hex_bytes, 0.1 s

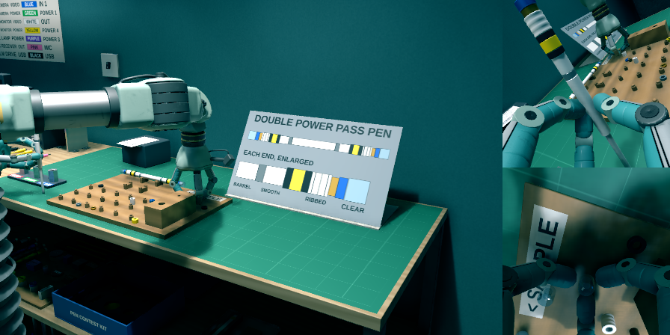R -141 433 1130, 0 100 1, -70 1 -71, 21, tips 0 -19 132, 16 9 133, -16 9 132. L -569 336 1222, 100 1 2, 2 -1 -100, 5, tips 0 16 147, 6 -5 144, -5 -6 143. Base. Camera 446, 0 29 96, 100 0 0

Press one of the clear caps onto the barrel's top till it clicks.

800800800800800800E798008218007E57F37FF81A7F27FF800800800800800800FFF800800800800800800800800800800800800
